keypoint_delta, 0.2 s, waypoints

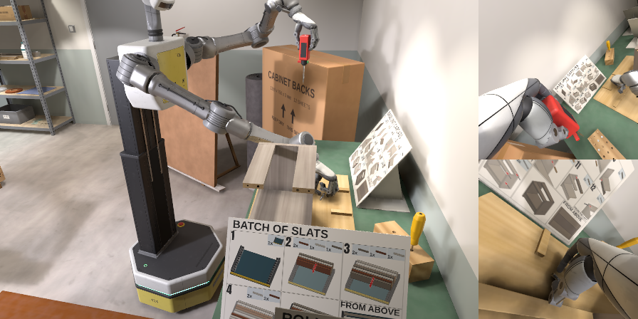R 316 760 1153, -10 98 -17, 88 0 -47, 8, tips 17 33 122, 18 68 123, 7 47 80, -11 44 71. L 290 252 1606, -2 100 -3, -85 0 53, 35, tips 14 -25 134, 19 -77 135, 4 -76 135, -13 -64 129. Base. Camera 1509, -1 45 89, 100 3 0

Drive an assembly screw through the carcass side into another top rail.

R499501500507501498497501503t501504500i500496500m500500501r499499500 L500499500513500492487500508t499450476i502534487m502520492r501499501 B500500500
